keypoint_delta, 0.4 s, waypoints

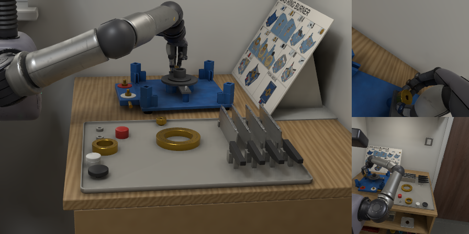R 5 481 1671, 0 100 0, 29 0 96, 17, tips 13 26 104, 21 56 105, 6 56 105, -8 34 54. Base. Camera 549, 1 36 93, 100 -2 0

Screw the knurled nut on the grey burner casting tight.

R498500501497499519505499479t504529486i497483494m499484493r500500496 B500500500
